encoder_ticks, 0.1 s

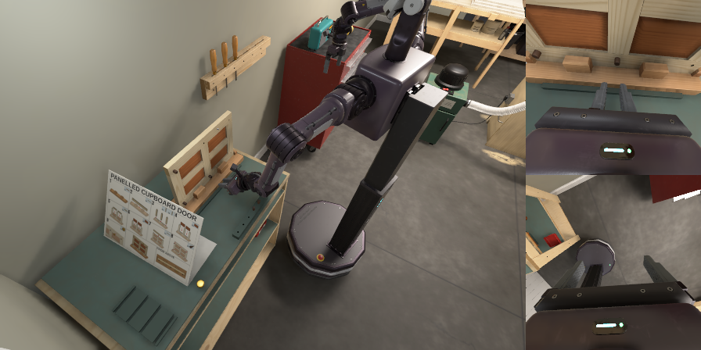R joints -32 132 34 117 -67 28 147, 430 -276 330, 0 0 -100, 0 -100 0, 110. L joints -3 93 -72 100 40 -18 -86, 375 547 80, 79 21 -58, 25 -97 -1, 22. Torso joints 855. Base. Camera -257 997 1050, 43 -48 -76, -71 -70 5
1683,3555,2431,3382,1287,2363,3718,110,2013,3103,1224,3183,2508,1841,1072,22,855,0,0,2048

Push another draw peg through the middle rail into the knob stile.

1683,3555,2431,3382,1286,2363,3718,110,2015,3186,1231,3248,2383,1854,1141,28,855,0,0,2048
